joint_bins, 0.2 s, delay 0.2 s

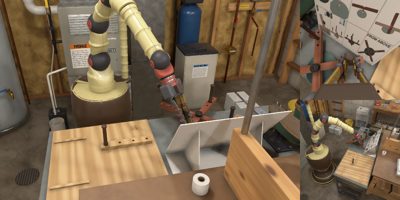R joints -7 7 26 91 17 25 -26, 717 121 121, 50 18 -85, 34 -94 0, 15. Torso joints 42. Base. Camera 1447 -495 793, -73 44 -52, 51 86 1

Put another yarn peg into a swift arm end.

128 128 129 129 129 126 126 17 128 128 128 128
